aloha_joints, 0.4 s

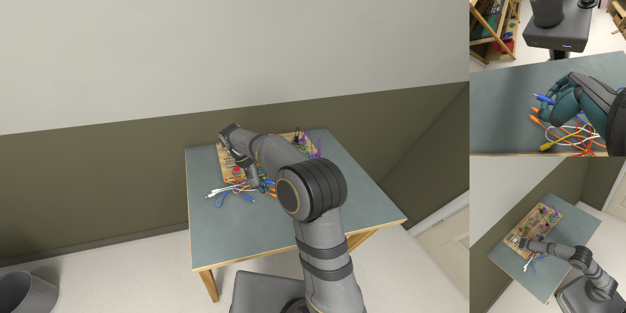R joints -24 35 10 82 -23 93 -115, 433 113 120, 37 -68 -64, -85 4 -53, 2, tips 15 28 90, 15 48 91, 6 38 53. Torso joints 539. Base. Camera 20 171 654, 69 10 -71, 15 -99 0
[-0.428, 0.605, 0.168, 1.435, -0.409, 1.632, -2.002, 0.03, 0.015, 0.028, 0.090, 0.015, 0.048, 0.091, 0.006, 0.038, 0.053, 0.539, 0.000, 0.000, 0.000]

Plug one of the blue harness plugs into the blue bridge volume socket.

[-0.419, 0.377, 0.120, 1.558, -0.458, 1.248, -1.676, 0.00, 0.016, 0.031, 0.089, 0.016, 0.044, 0.089, 0.006, 0.038, 0.052, 0.539, 0.000, 0.000, 0.000]
